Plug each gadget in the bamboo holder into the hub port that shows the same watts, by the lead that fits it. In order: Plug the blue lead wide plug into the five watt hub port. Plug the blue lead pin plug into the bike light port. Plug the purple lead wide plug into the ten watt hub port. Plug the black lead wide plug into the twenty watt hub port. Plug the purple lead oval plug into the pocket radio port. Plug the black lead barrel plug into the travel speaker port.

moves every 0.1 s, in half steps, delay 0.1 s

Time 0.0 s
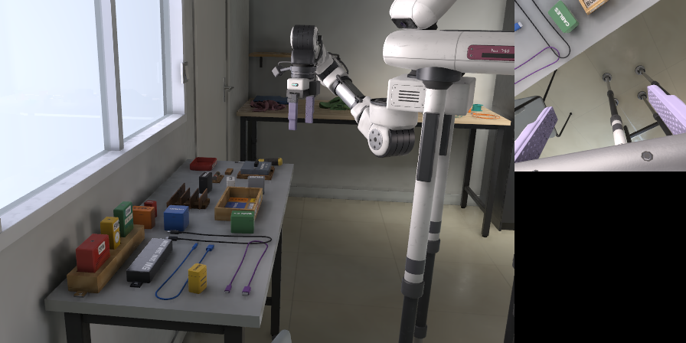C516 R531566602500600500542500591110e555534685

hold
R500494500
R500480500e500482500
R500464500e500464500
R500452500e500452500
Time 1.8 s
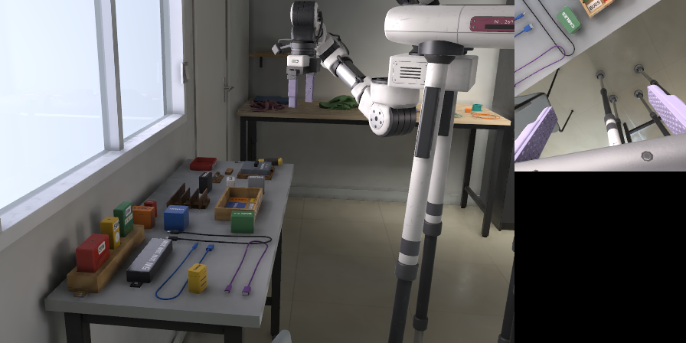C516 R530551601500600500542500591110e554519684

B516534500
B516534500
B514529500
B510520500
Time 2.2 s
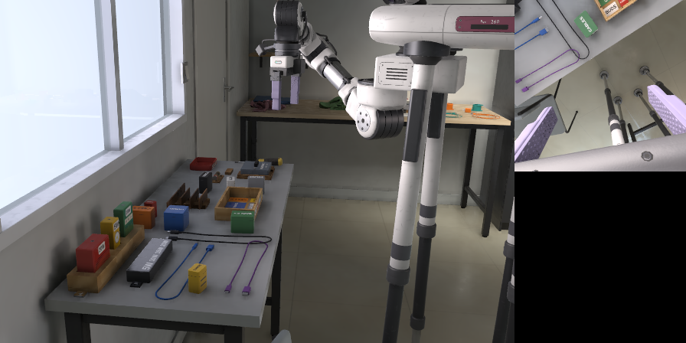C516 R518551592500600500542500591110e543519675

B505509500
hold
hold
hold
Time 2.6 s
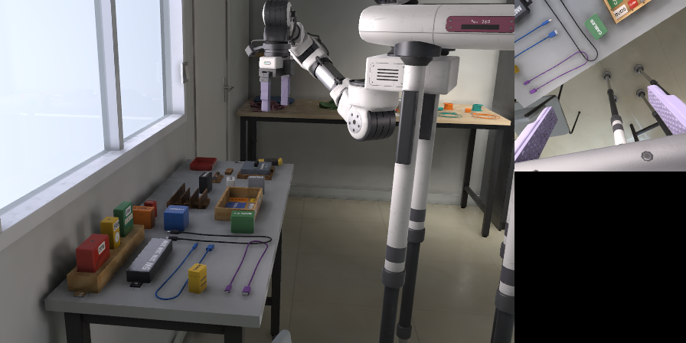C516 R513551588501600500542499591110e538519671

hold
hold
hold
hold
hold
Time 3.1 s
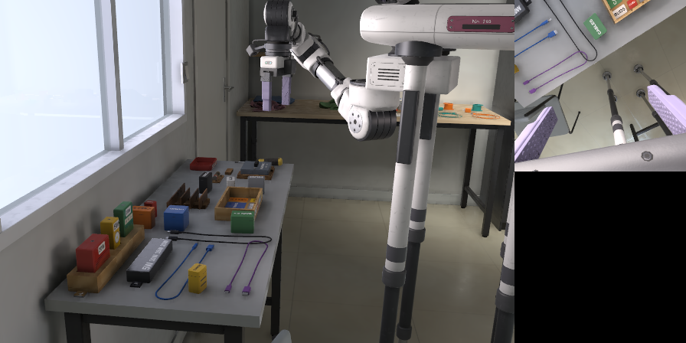C516 R513551588500600500542500591110e538519671

R499500496498500499500
R498502492494500499500e502500501
R499502486491502498500e505498503
R498502482487502499500e509498502
R494502475483502498500e509500504
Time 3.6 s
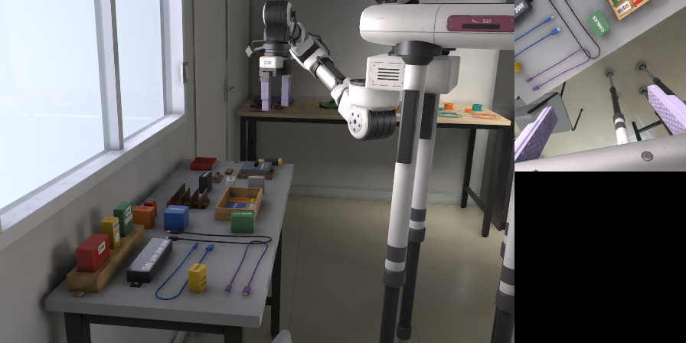C516 R513551587501600497543502590110e538519671

R493502471481504497500e507502504
R491500465478506495500e505502505
R490500461474506496500e510502506
R487496456470508495500e513502509
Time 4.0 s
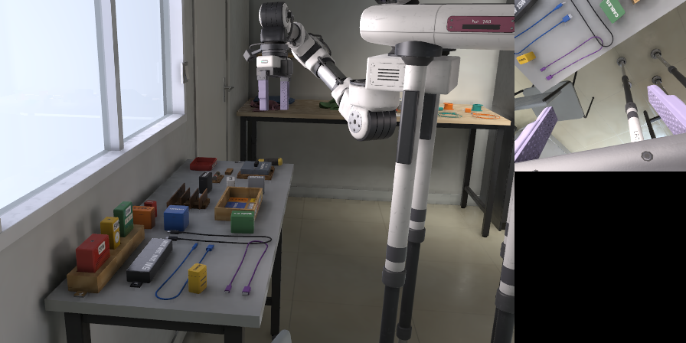C516 R512552581504599483545513588110e540519672

R488494451465510492500e512502507
R491492445461514485500e510502506
R496488435458518473500e503504503
R507486428457524459500e492508500
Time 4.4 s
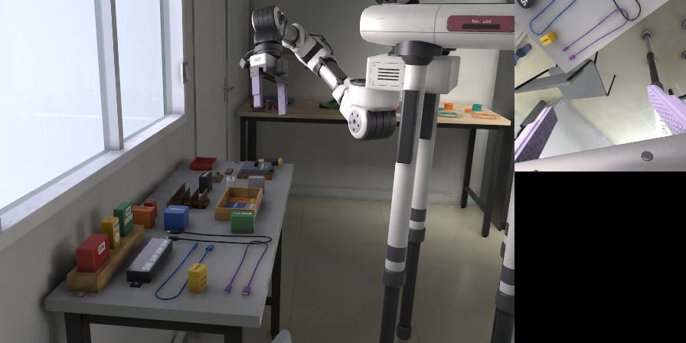C516 R510551571508591460553530579110e542519674

R515482426460528446500e483510496
R520480429465530434500e478510493
R516476432470532427500e473512490
R507470435474534420500e470512489
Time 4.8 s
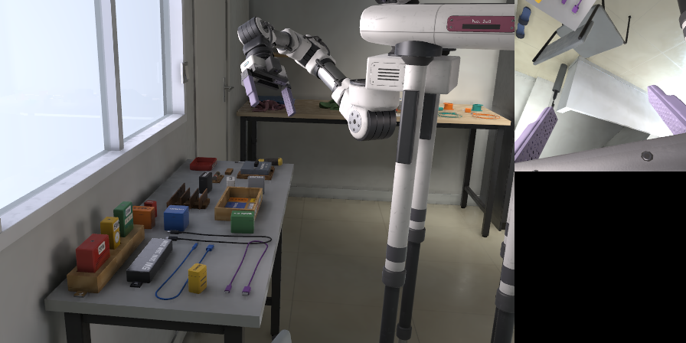C516 R512547556528570434577525559110e539520673

R491468438477536415500e468512487
R475468440481538412500e468512487
R457472443483542407500e468512485
R438480447488544402500e468514485
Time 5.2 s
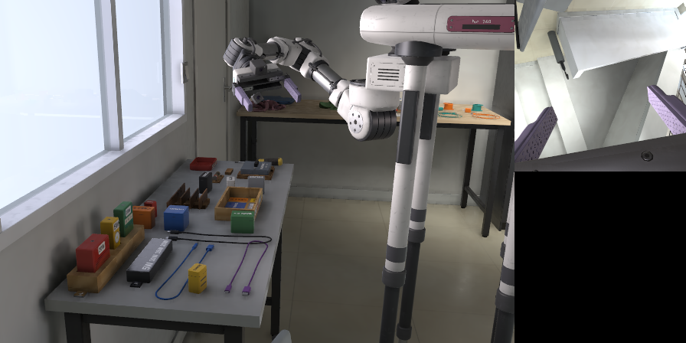C516 R511540542541536416591479536110e533522670

R421494454492544399500e467514483
R406512459495546396500e469514483
R391534469499548393500e469514483
R383558477502550390500e471514482
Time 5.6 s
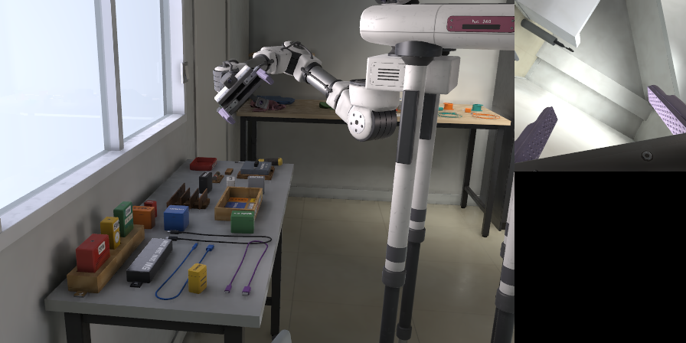C516 R496539532527506404561422513110e526525666

R381586486505550387500e471512482
R388612497509552387500e472512480
R397638507511552386500e471514480
R408664518516554387500e470516477
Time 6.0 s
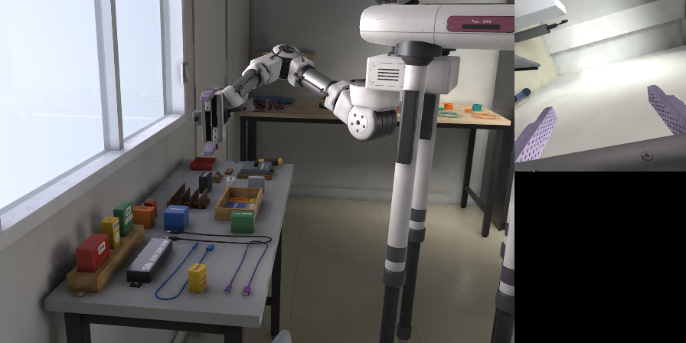C516 R471555528493502400486401499110e519527662

R418688526524558389500e464516470
R433688529539556406500e459516459
R452660522550542434500e458514455
R463622517554530460500e462510454
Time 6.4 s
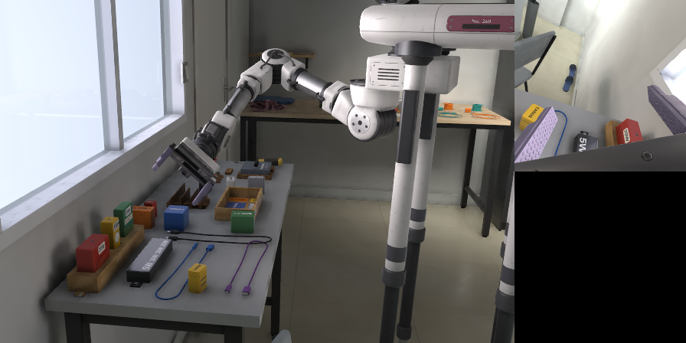C516 R454592532469535412421439504110e512530655

R471596517555522474500e463508449
R473578523555520480500e466502445
R484568527553518481500e468502444
R491556531553518481500e470504446
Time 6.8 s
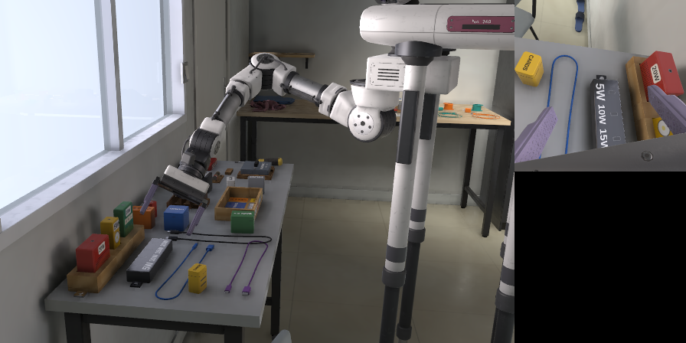C516 R447615536467572439409459500110e504533645

R498546533551518483500e472506445
R504536534550518484500e474508445
R511528536548516484500e476506446
R515516535548516484500e479506448
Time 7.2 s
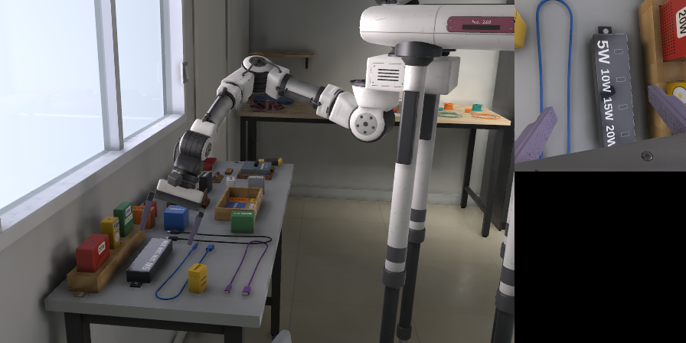C516 R447625542473592473404471498110e498535634

R517506535546514485500e481506447
R520498532544514487500e483508449
R522492532542514488500e486506452
R528488530540512488500e489506453
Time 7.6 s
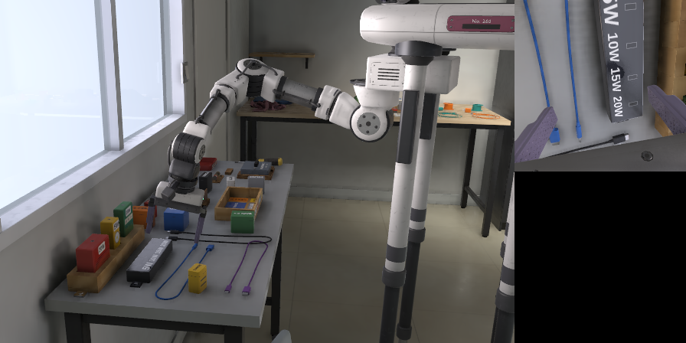C516 R450627549482598506402482500110e494536623

R530484530538512489500e491502457
R534480529536512487500e492504461
R536478530536514487500
R538476530534514488500
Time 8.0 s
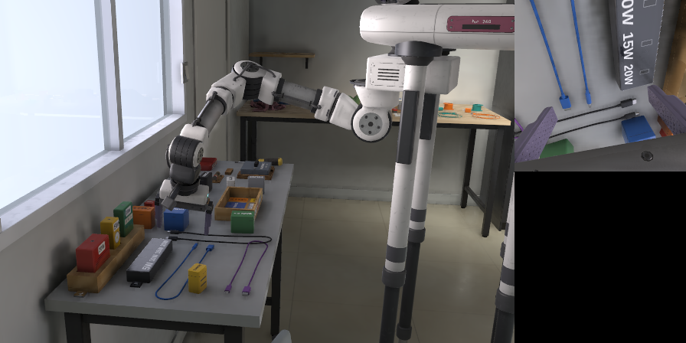C516 R456624556492594534401490505110e492537615

R538474528532512488500
R537474526530512488500
R534474522526512489500
R529474520523510492500
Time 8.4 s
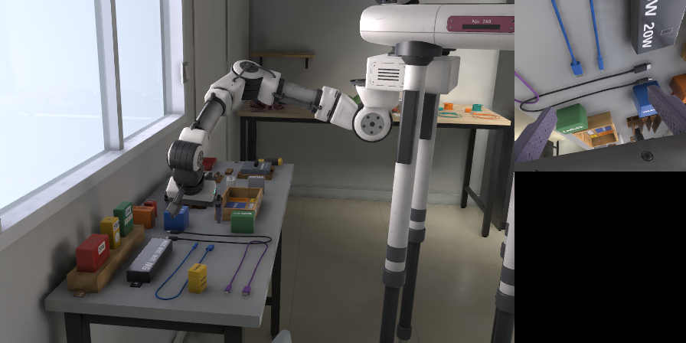C516 R464619562504583555401496512110e491536608

R525476519521508493500
R522480513517506494500
R516486508513504495500e502492485
R510490506509504496500
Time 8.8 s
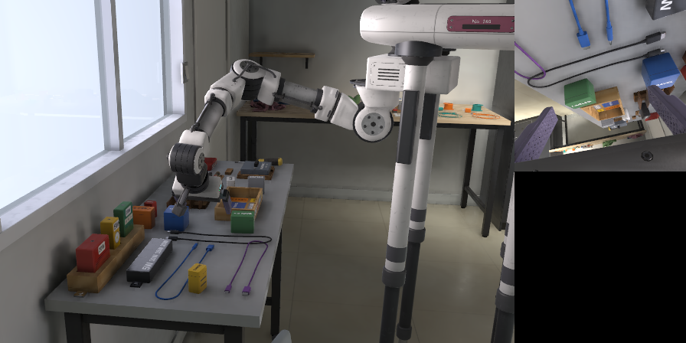C516 R470615566511574566402499518110e492535605

R505494503
hold
hold
R500504500
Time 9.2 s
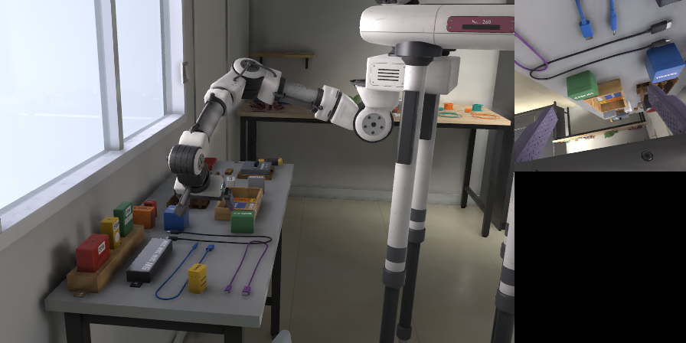C516 R471613566514571569402500519110e492534604

R500510500500500500460
R500522500500500500460
R500534500500500500460
R500548500
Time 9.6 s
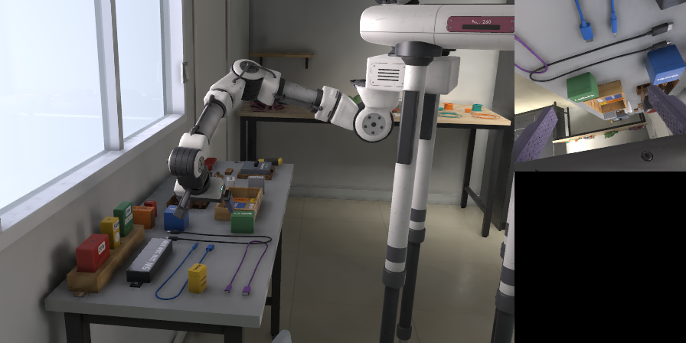C516 R471615566514571569402500520110e491536603

R498558500500498502460e491532490
R499560502500498502461e493528489
R500550502
R500534500
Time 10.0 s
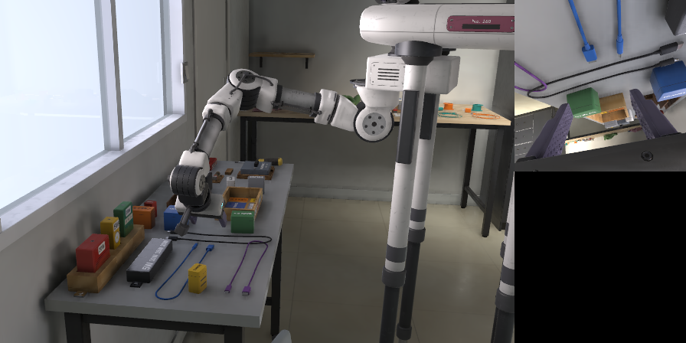C516 R471626567513570570402500519070e490542602

R500520498
R500510500
R500504500
R500500500
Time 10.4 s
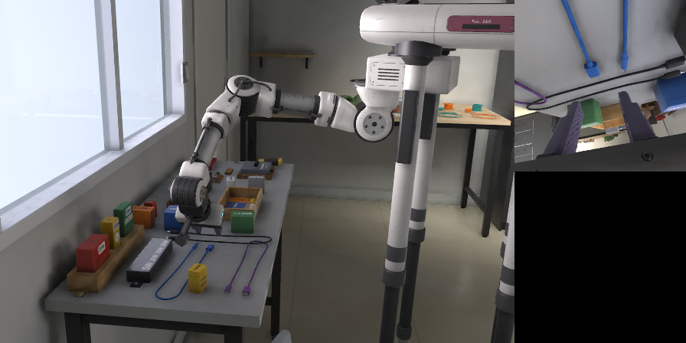C516 R471631567513571570402499519044e489546601

hold
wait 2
R500508500500500500483
R501518498
R501532496500502498500
